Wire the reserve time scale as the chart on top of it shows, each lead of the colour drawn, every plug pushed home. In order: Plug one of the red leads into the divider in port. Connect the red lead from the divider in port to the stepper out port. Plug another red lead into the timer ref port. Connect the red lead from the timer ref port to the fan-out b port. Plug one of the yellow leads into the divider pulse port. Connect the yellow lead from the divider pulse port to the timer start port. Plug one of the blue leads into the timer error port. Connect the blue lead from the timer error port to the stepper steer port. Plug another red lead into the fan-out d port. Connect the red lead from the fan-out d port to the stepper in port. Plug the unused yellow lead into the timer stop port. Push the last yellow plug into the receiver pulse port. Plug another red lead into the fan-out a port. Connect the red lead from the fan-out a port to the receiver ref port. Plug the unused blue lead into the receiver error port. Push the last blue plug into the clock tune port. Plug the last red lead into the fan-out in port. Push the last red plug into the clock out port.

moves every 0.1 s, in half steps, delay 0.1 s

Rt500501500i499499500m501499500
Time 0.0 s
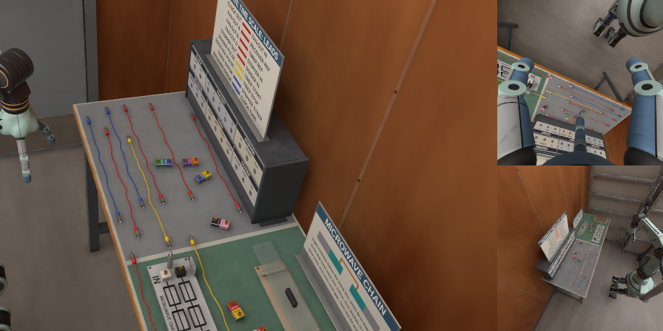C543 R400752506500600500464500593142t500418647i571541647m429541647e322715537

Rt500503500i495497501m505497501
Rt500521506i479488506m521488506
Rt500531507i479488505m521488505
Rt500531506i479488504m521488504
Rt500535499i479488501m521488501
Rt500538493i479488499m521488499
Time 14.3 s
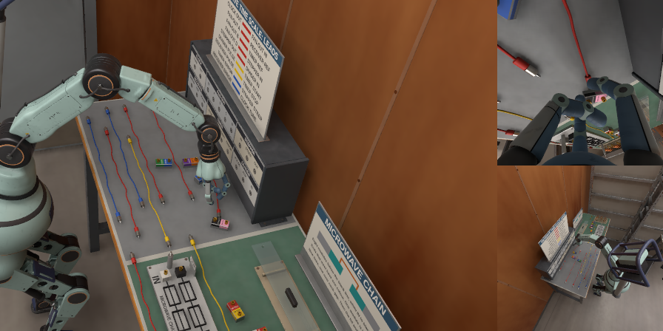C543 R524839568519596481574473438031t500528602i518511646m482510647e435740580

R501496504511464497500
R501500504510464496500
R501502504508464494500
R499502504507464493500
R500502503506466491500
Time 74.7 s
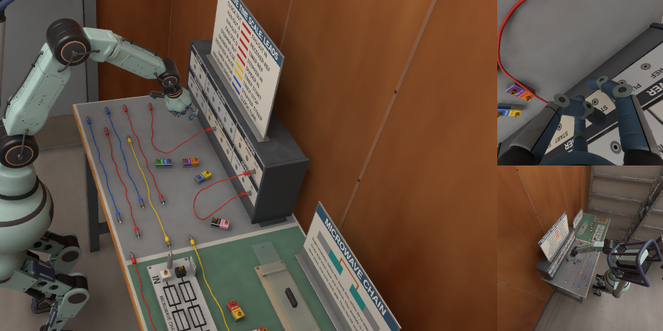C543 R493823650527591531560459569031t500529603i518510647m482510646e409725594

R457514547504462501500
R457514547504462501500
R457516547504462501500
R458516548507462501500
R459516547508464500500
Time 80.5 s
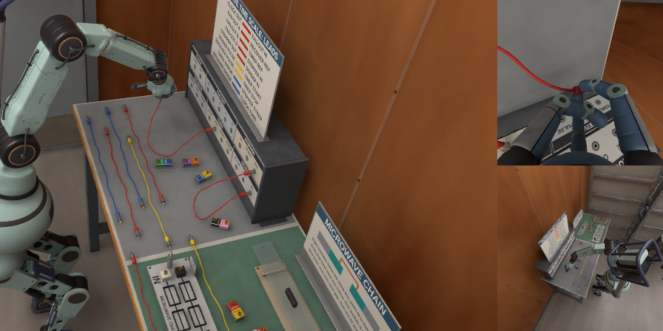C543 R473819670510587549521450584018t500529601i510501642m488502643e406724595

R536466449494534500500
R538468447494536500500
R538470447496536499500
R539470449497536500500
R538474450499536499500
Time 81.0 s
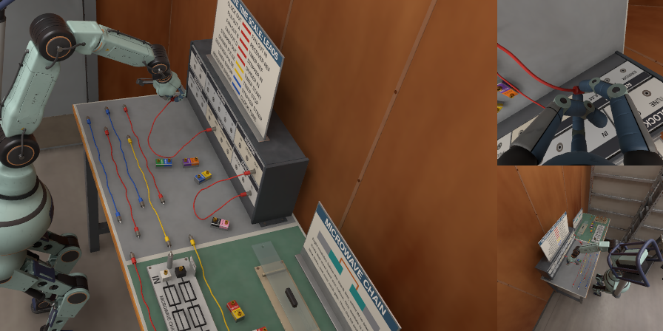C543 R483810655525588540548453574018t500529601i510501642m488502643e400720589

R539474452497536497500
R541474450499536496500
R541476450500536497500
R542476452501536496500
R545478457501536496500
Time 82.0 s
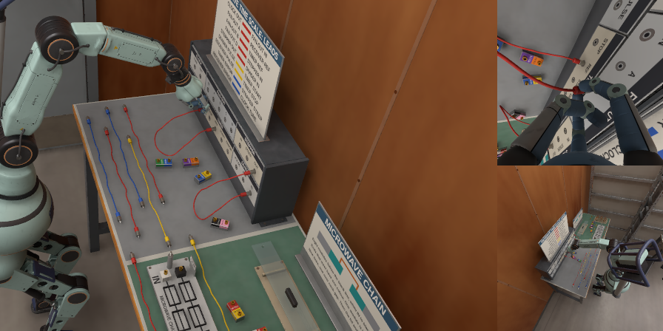C543 R508802635546587518581450531018t500529601i510501642m488502643e403721588

R523504511
R511502506
hold
hold
hold
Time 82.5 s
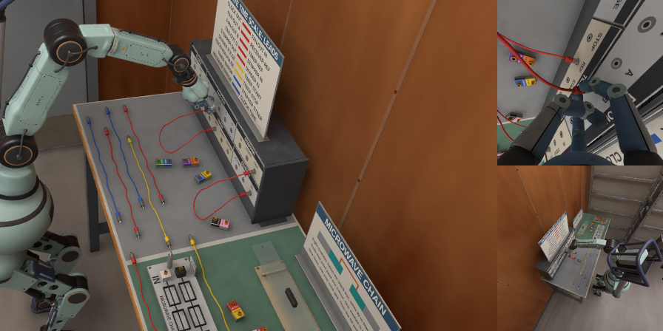C543 R513803637547586517581450529018t500529601i510501642m488502643e408724591

hold
hold
hold
hold
hold
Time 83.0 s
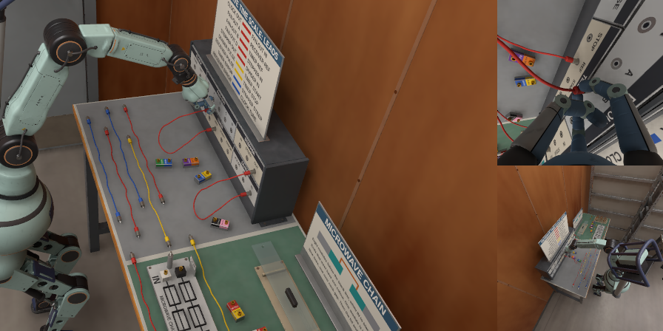C543 R513803637547586518581449529018t500529601i510501642m488502643e408724591

hold
R506500503500500497500
R511500506501498496500
R514500506
R513502504
R511502506
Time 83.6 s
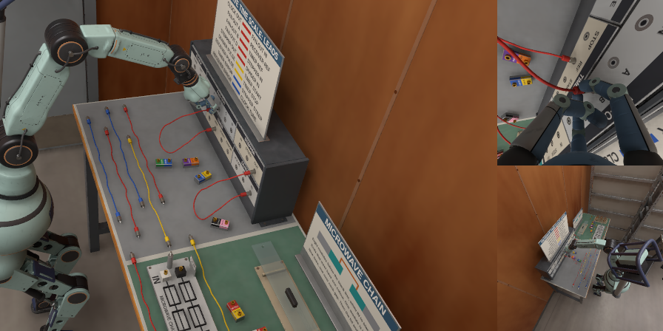C543 R515802638549585518580448530018t500529601i510501642m488502643e409724591

R511498506
R514498506
R514500506
R513500504
hold
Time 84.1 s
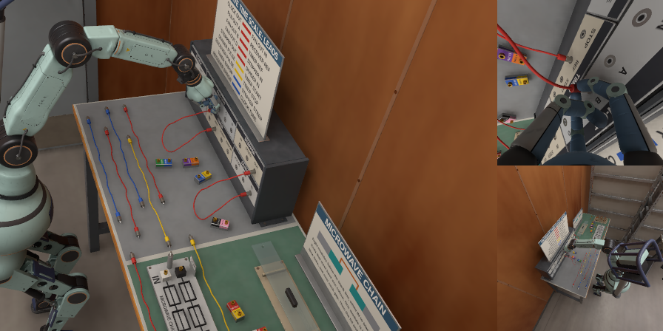C543 R517803639549586518580448530018t500529601i510497641m489498641e411726592

hold
hold
R509498503
R511496506
R514498506
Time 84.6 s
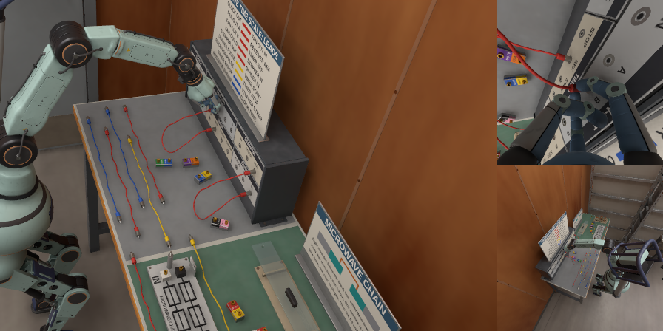C543 R517802639548586518580448530018t500529601i510496640m489497641e412726593

R516500507
R514500506499500499500
Rt500499499
Ri482507493m518505493
hold
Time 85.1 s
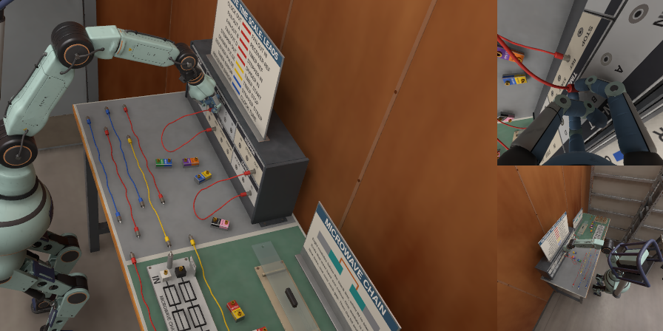C543 R518802639548586517580449530019t500528600i510494639m489494640e413726593

Rt500500501
R513502504
hold
R517502506501500499500
R518502507
R517502506
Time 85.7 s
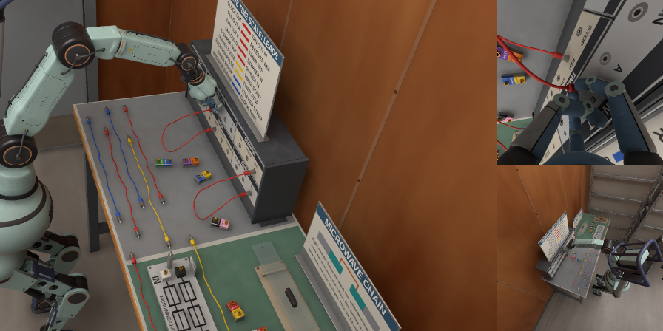C543 R519802640548586518580449530019t500528601i510493639m489494640e413727593

R514498506
hold
hold
R504500501
R497502497
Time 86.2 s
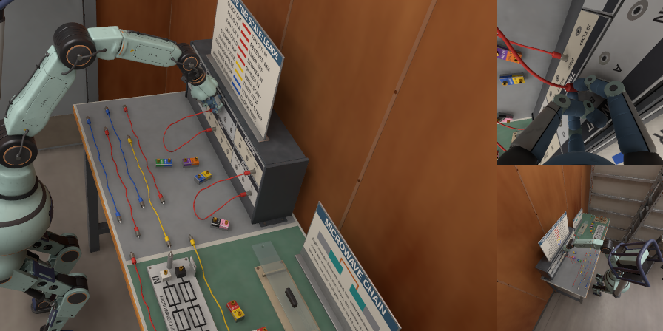C543 R520802640548586518580449530020t500528601i510492639m489493639e414727594

R490502496
R489502494
R493500496
hold
hold
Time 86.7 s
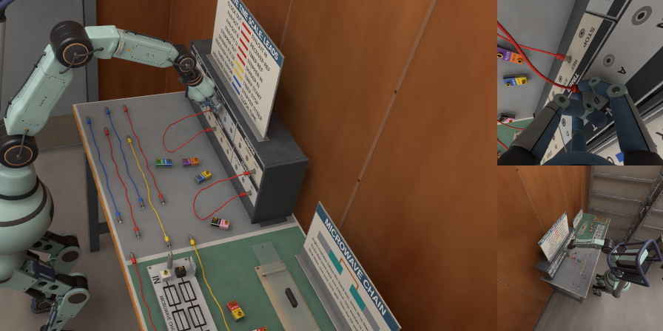C543 R518803639549586518580448530017t500528601i511500642m490500642e411726593

hold
Rt500500499i501503498m498503498
Ri508505499m492505499
Ri509505499m491504499
Rt500500501i509505499m490505500
Ri506506503m494505503
Rt500500502i501505505m499505505
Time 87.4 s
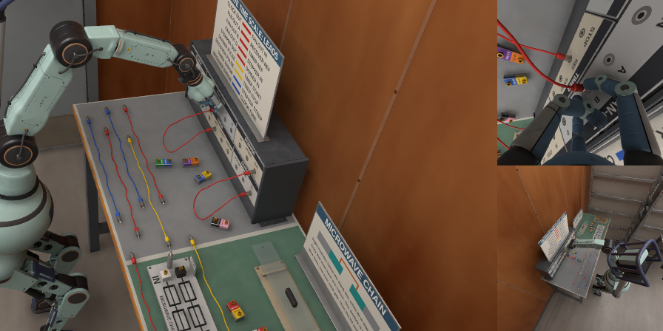C543 R518802639549585518580448530028t500528601i518505640m482505641e411726593

Ri497502504m502503504
Ri497501503m503502503
hold
hold
hold
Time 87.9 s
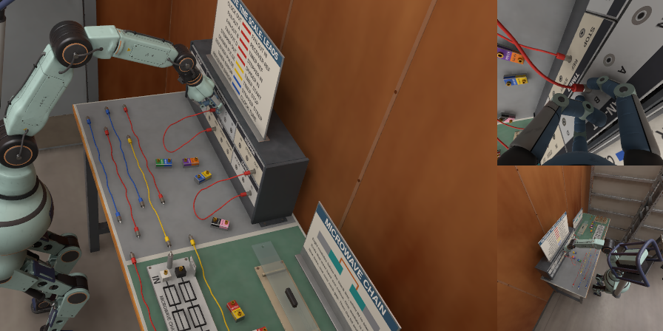C543 R518802639549585518580448530031t500528602i518510646m481511647e411726593

R486490494
R469480486499498501500
R449474478493488504500
R435478469487478507500
R425484465483474511500
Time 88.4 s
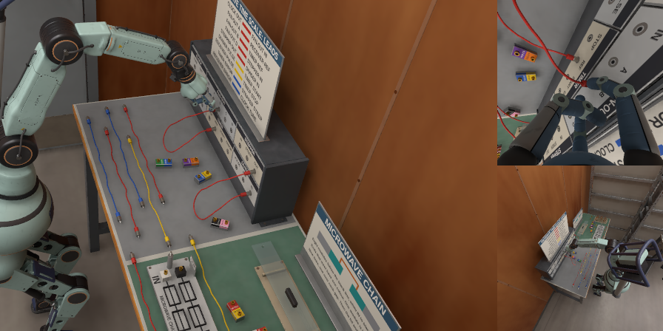C543 R509798635546587518579451537031t500528603i518510646m482511647e406722590

R420488464483470514500
R419490463483468514500
R422494457485468516500
R426494441485470519500
R436494423485472519500
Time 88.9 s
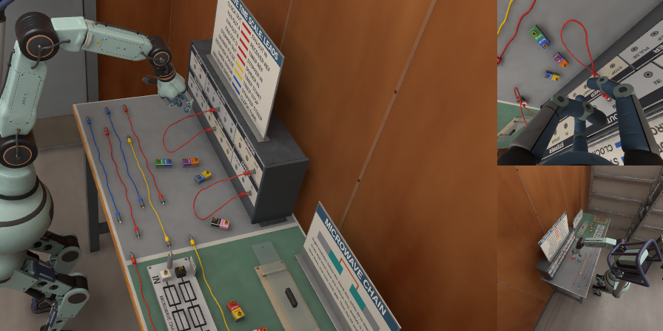C543 R487796624530594516569467564031t500528603i518510646m482511647e392717583

R457496407487476518500
R481498397489482520500
R503498391490484518500
R520498388494484517500
R532500391497486517500
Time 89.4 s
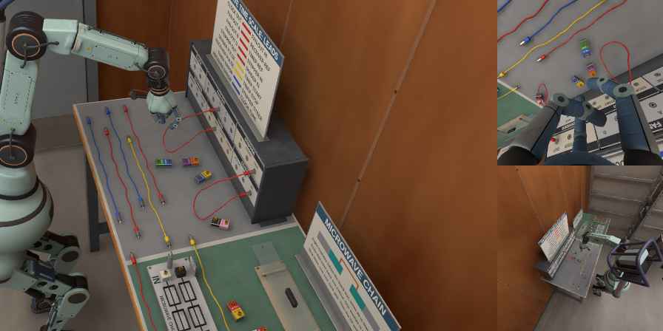C543 R479795598513599511559483579031t500528602i518510646m482511647e387715580

R541502392500484514500
R546506396504482513500
R547508398506480511500
R547514398510478510500
R549522399513476507500
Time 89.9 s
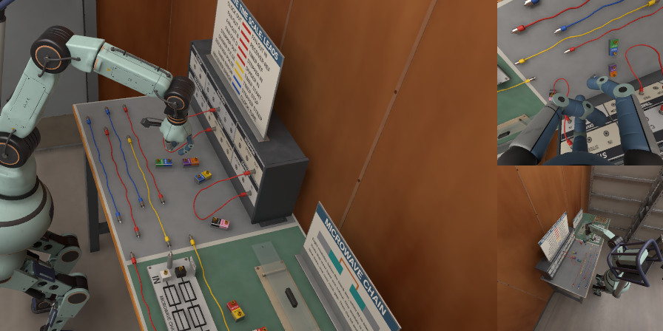C543 R490796569498599517546486588031t500528602i518510646m482511647e405721576

R549532402514472506500
R546540408517470506500
R543548416520470503500
R540556428520470500500
R536562440521470498500
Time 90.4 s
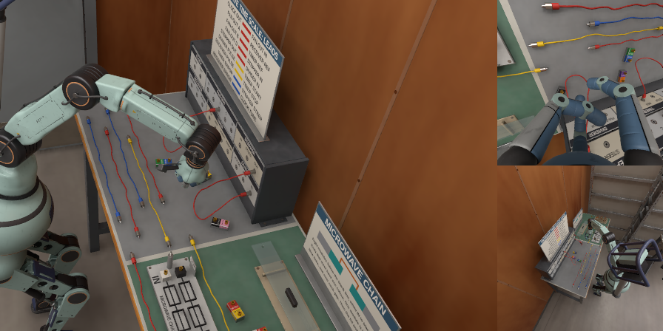C543 R502806545487594531522472594031t500528603i518510646m482511647e429736561

R532566450521470498500
R529568459521470496500
R527568464521468493500
R522568469523468491500
R521568470521470490500
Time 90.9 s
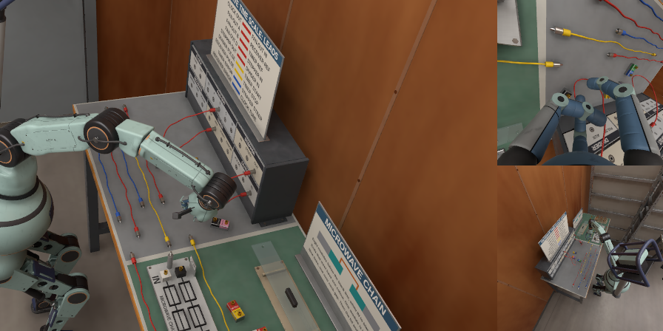C543 R510823533479587544492454588031t500528602i518510646m482511647e445759545

R520568474518472487500
R517566477517472486500
R511560486513478490500
R506550491508486494500
R503530497
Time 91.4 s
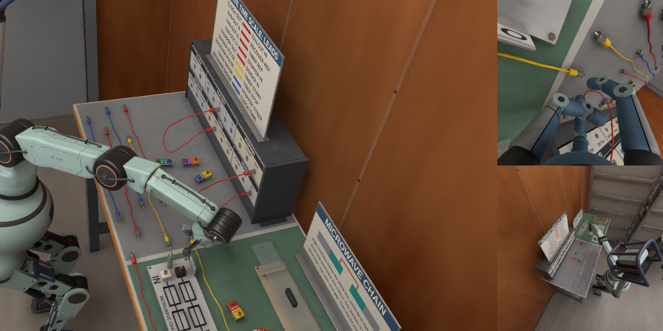C543 R514840527476582551467443575031t500528602i518510646m482511647e452784536

hold
hold
hold
R497514497500502500500
R493526496501504501500
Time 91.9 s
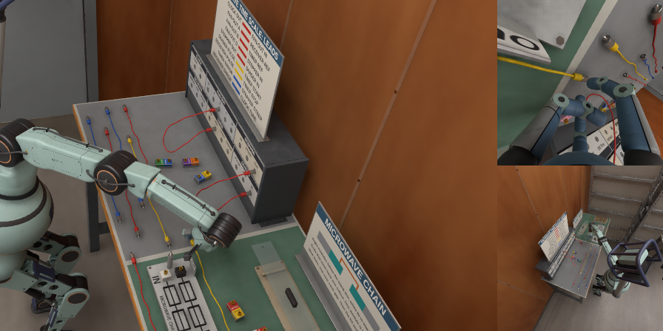C543 R514843527476582552465443574031t500528603i518510646m482511647e453788535

R491528497500506500500
R494524500
R497518500
R500514500
R501508499
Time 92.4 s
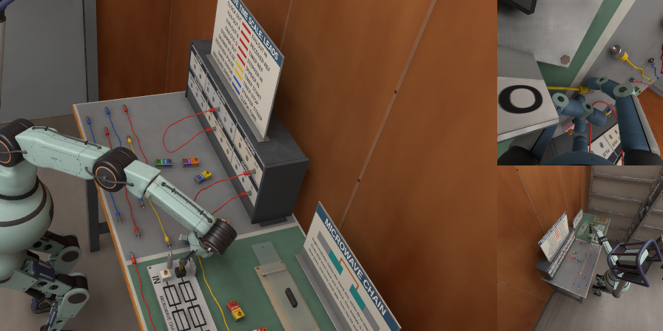C543 R512850526477582553468442575031t500528603i518510646m482511647e452785535

hold
Ri500500501m499498500
Rm499496500
Rm499495500
R499500501i501499501m499494500
R499498501m499494500
Rm499494500
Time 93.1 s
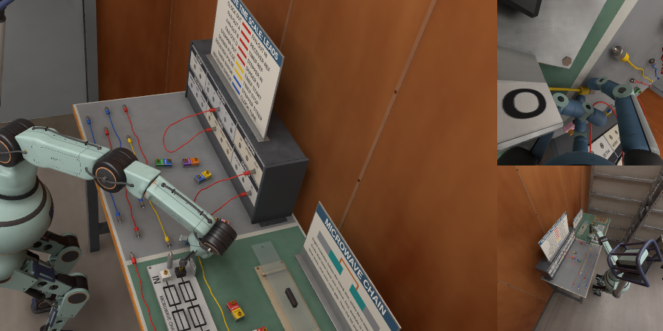C543 R512850526477582553468442575031t500528603i518511647m482511647e452785535

Ri500500499
Rm500497499
Rm501499499
Rm501501498
R500500500m502502498
R500498500m501504499
Rm500502501
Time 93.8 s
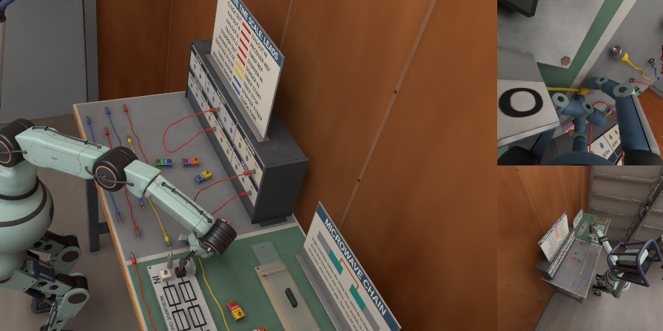C543 R512849526477582553468443575030t500528603i519510647m483510645e452785535

Rm499500502
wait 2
Ri492496500m508495500
Ri482490490m518489490
Ri482490490m518489490
Ri483491489m517490489
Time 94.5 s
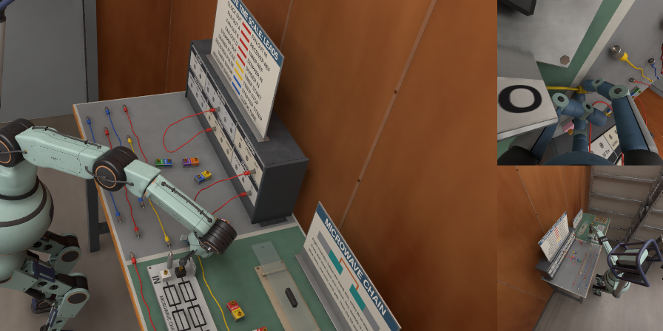C543 R512849526477582553468443575019t500528603i512504644m489505645e452785535

Ri481495488m518493488
Ri480497488m519495488
Rm519497489
Rt500500498i481498489
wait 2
R500490500499504501500
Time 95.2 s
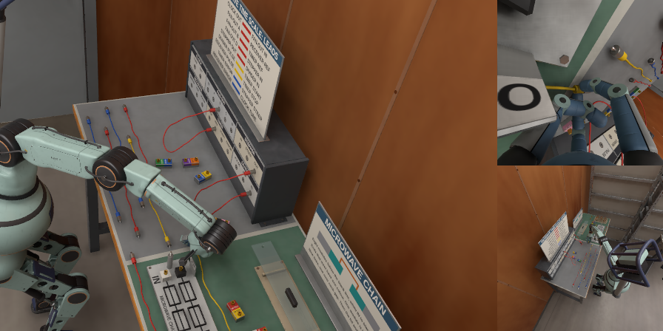C543 R512849526477582553468443575017t500528601i511501642m489501643e452785535

R500476500496508501500
R499458504493516501500
R496448507489526503500
R493442510484532504500
R490440516484534504500
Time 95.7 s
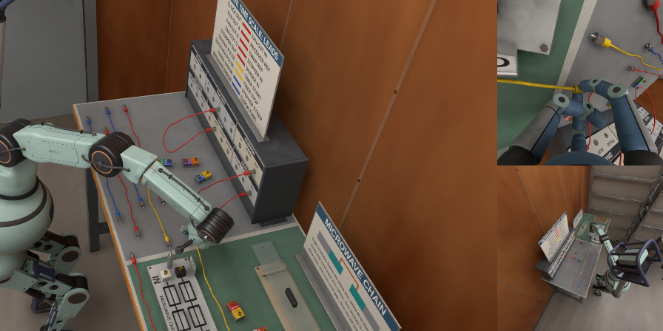C543 R512839527483585550481447583017t500528601i511501642m489501643e449773538

R487440524484534504500
R485440530484534504500
R479444538486534503500
R475450545487536504500
R471458555487536504500
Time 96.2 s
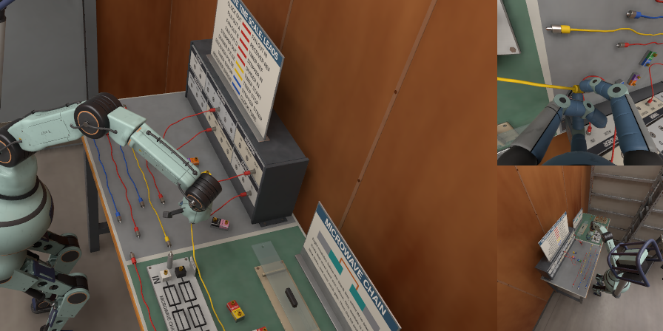C543 R508824535496591542512459590017t500528601i511501642m489501643e438749548

R468466564489534503500
R465472572489536503500
R467476579490536502500
R477478586491536497500
R488478595493536493500
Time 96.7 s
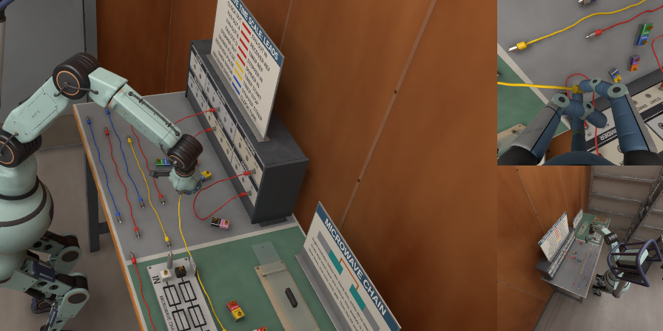C543 R500817554507595532543469584017t500528601i511501642m489501643e422730564

R511482595496534490500
R535488587497532486500
R554496576500534486500
R564500563504534484500
R567512555506534486500
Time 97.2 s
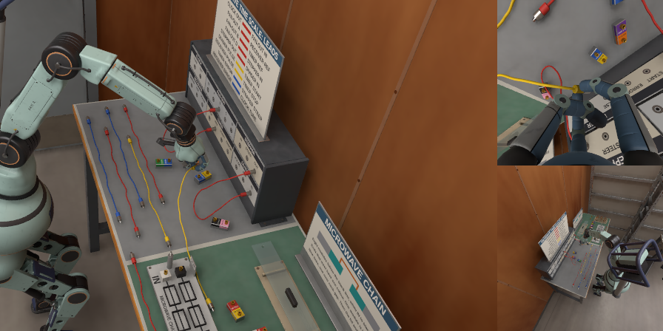C543 R508813577526594523565465567017t500528601i511501642m489501643e412724575

R568522550507534487500
R564538540510536490500
R557548531511534491500
R548546522510528493500
R541536518507522496500
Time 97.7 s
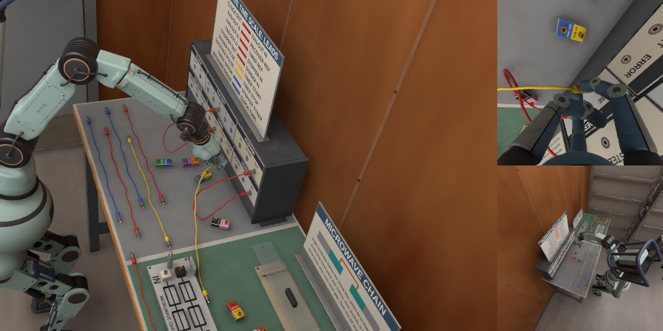C543 R526822589541589519579455541017t500528601i511501642m489501643e420729579

R534524514504514496500
R526512511
R513504504500500500500
hold
hold
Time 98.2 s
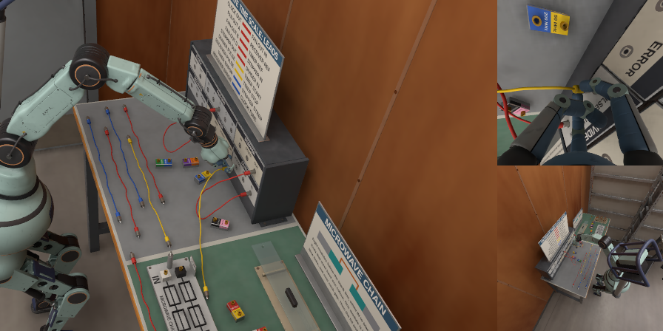C543 R532826591544588518581452533017t500528601i511501642m489501643e427733580

hold
hold
R504500501501498499500
R509500503
R511500506
R511500506
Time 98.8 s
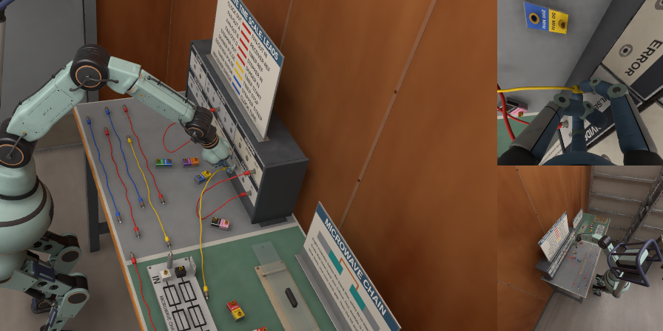C543 R534826592544588519581452534017t500528601i511501642m489501643e427734580

R511498506
R511498506499500501500
R514500506
R514502506
R511500506
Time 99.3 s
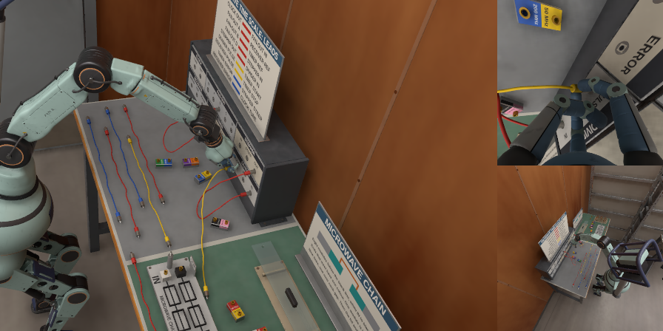C543 R536826593543588518581453534017t500528601i511498641m490498642e430736581

Rt500500501
Ri481503491
Rt500500502
hold
R509500503m518503492
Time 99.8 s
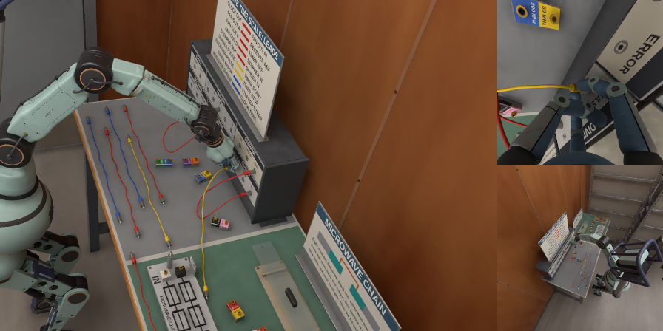C543 R536826593543588518581453534017t500528602i511497641m490497641e430736581

R511498506t500500498
R513498507
R516500507
hold
hold
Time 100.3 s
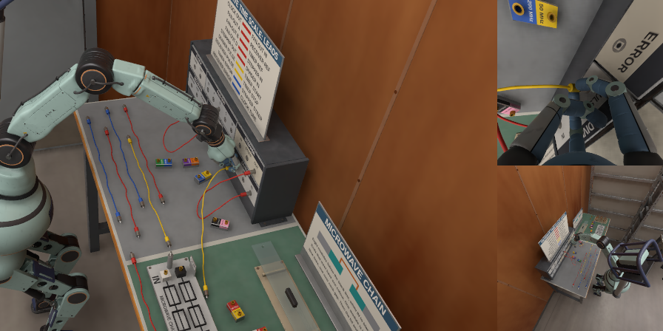C543 R537826593543588518581453534019t500528601i511494640m490494640e431737581

hold
R513502507
R514504508
R514504508
R516502507
R513500507
R514500508
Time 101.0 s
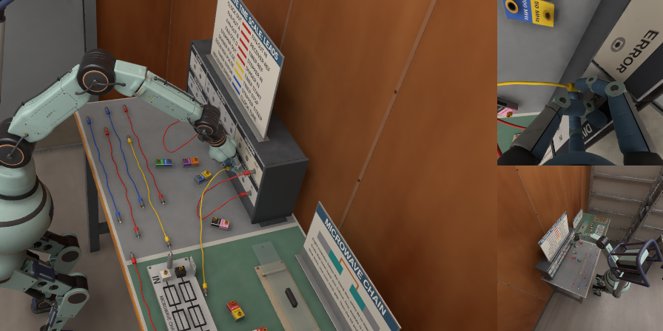C543 R539826594543588518582453534019t500528601i511494640m490493640e432738581

R516500507
R513500507t500500498
R506500503t500499495
R497500500t500498496
R490502496t500500501
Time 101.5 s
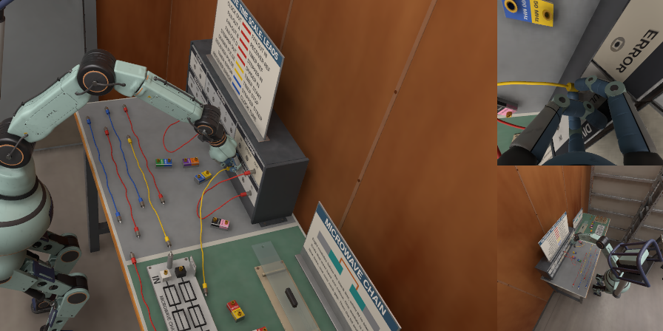C543 R539826594543588518581453534019t500527598i511493640m490493640e432738581

R487502496t500501505i481504491m518504492
Rt500502505i481501489m519500490
R496500499
hold
hold
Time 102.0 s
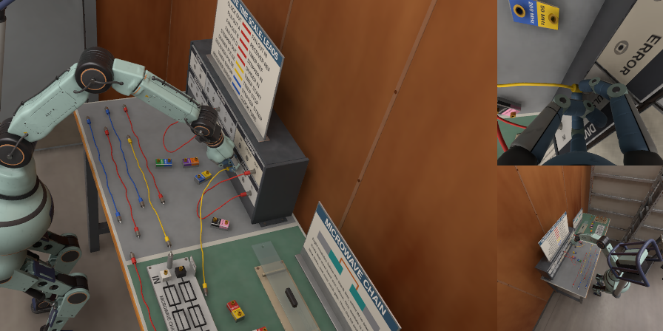C543 R537826593544588518581452534017t500528602i511500642m490500643e430736581

hold
Ri489499494m511499494
Ri508505499m492505499
hold
Rt500500501i509504499m491504499
Ri509506502m490506502
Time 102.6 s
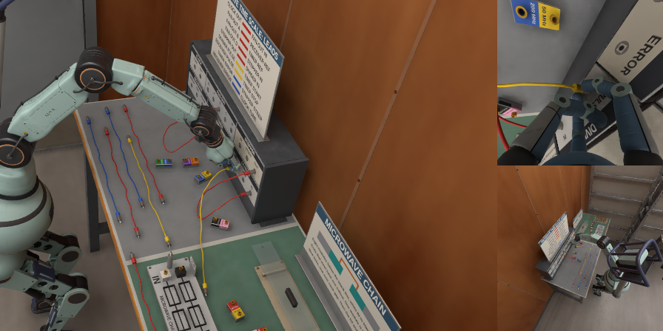C543 R536826593544588518581452534023t500528602i515504641m486503641e430736581

Ri503505504m496505504
Ri499504504m500504504
Rt500500498i497502503m503502503
Ri497500502
hold
